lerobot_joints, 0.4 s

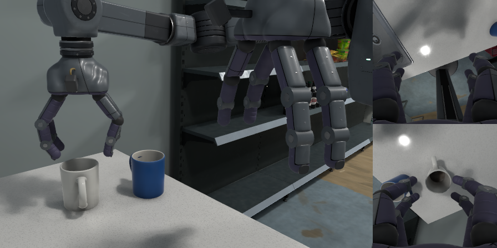R joints 78 30 -72 61 -105 96 -144, 739 -148 128, 0 0 -100, 99 -13 0, 79, tips 23 -49 176, 22 49 176, -22 50 176, -22 -49 176. L joints 95 56 -84 109 -84 98 -37, 513 153 234, 0 0 -100, 0 -100 0, 151, tips 22 88 176, 22 -88 176, -22 -88 176, -22 88 176. Torso joints 714. Camera 736 479 347, -31 -91 -27, -95 32 3
{"right_j1.pos": 78.4, "right_j2.pos": 29.8, "right_j3.pos": -71.7, "right_j4.pos": 60.5, "right_j5.pos": -104.7, "right_j6.pos": 95.7, "right_j7.pos": -144.4, "right_grip.pos": 52, "right_thumb_x.pos": 22.7, "right_thumb_y.pos": -48.9, "right_thumb_z.pos": 175.6, "right_index_x.pos": 22.1, "right_index_y.pos": 49.3, "right_index_z.pos": 175.6, "right_middle_x.pos": -22.1, "right_middle_y.pos": 49.8, "right_middle_z.pos": 175.8, "right_ring_x.pos": -22.1, "right_ring_y.pos": -49.4, "right_ring_z.pos": 175.6, "left_j1.pos": 94.6, "left_j2.pos": 56.4, "left_j3.pos": -84.2, "left_j4.pos": 109.1, "left_j5.pos": -84.4, "left_j6.pos": 98.3, "left_j7.pos": -36.7, "left_grip.pos": 100, "left_thumb_x.pos": 22.1, "left_thumb_y.pos": 87.6, "left_thumb_z.pos": 175.9, "left_index_x.pos": 22.1, "left_index_y.pos": -87.6, "left_index_z.pos": 175.9, "left_middle_x.pos": -22.1, "left_middle_y.pos": -87.6, "left_middle_z.pos": 175.9, "left_ring_x.pos": -22.1, "left_ring_y.pos": 87.7, "left_ring_z.pos": 175.9, "t1.pos": 714.3}

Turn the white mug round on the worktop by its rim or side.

{"right_j1.pos": 78.2, "right_j2.pos": 28.3, "right_j3.pos": -72.9, "right_j4.pos": 57.8, "right_j5.pos": -105.2, "right_j6.pos": 94.1, "right_j7.pos": -155.1, "right_grip.pos": 53, "right_thumb_x.pos": 22.7, "right_thumb_y.pos": -49.7, "right_thumb_z.pos": 175.6, "right_index_x.pos": 22.1, "right_index_y.pos": 49.7, "right_index_z.pos": 175.6, "right_middle_x.pos": -22.1, "right_middle_y.pos": 49.4, "right_middle_z.pos": 175.8, "right_ring_x.pos": -22.1, "right_ring_y.pos": -49.7, "right_ring_z.pos": 175.6, "left_j1.pos": 94.6, "left_j2.pos": 56.4, "left_j3.pos": -84.2, "left_j4.pos": 109.1, "left_j5.pos": -84.4, "left_j6.pos": 98.3, "left_j7.pos": -36.7, "left_grip.pos": 100, "left_thumb_x.pos": 22.1, "left_thumb_y.pos": 87.6, "left_thumb_z.pos": 175.9, "left_index_x.pos": 22.1, "left_index_y.pos": -87.6, "left_index_z.pos": 175.9, "left_middle_x.pos": -22.1, "left_middle_y.pos": -87.6, "left_middle_z.pos": 175.9, "left_ring_x.pos": -22.1, "left_ring_y.pos": 87.7, "left_ring_z.pos": 175.9, "t1.pos": 714.3}
